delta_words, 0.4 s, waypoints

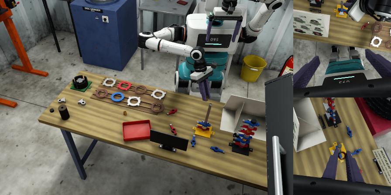R 333 904 922, 28 90 -32, -76 0 -65, 20. L 399 653 1118, 0 100 0, -100 0 4, 128. Base. Camera 1186, 0 70 71, 100 0 0

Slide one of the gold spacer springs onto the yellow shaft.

R right 25 down 6 near 15 close 20
